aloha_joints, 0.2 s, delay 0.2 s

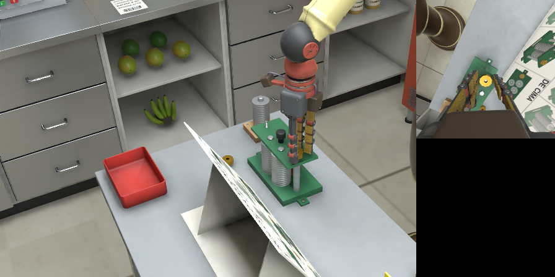R joints 5 13 31 90 0 46 -124, 599 -50 145, 1 0 -100, 87 49 0, 38. Torso joints 260. Base. Camera 1193 795 968, -32 -73 -60, -88 46 -9
[0.088, 0.229, 0.541, 1.562, -0.002, 0.799, -2.169, 0.29, 0.260, 0.000, 0.000, 0.000]

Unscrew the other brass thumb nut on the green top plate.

[0.088, 0.229, 0.541, 1.562, -0.005, 0.798, -1.307, 0.29, 0.260, 0.000, 0.000, 0.000]
